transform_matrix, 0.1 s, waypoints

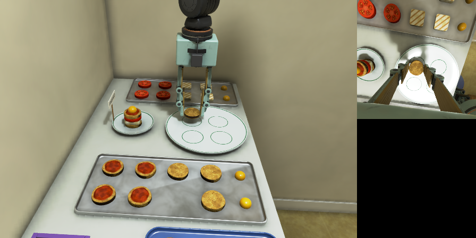R 591 -432 59, 0 2 -100, -100 -3 0, 54. Camera 621 340 521, 2 -83 -55, -100 -4 3
matrix: 0.026 -1.000 -0.003 0.591 -0.999 -0.026 0.019 -0.432 -0.019 0.003 -1.000 0.059; gripper: 0.054

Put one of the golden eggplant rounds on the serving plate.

matrix: 0.027 -1.000 -0.003 0.590 -1.000 -0.027 0.002 -0.432 -0.002 0.003 -1.000 0.058; gripper: 0.053
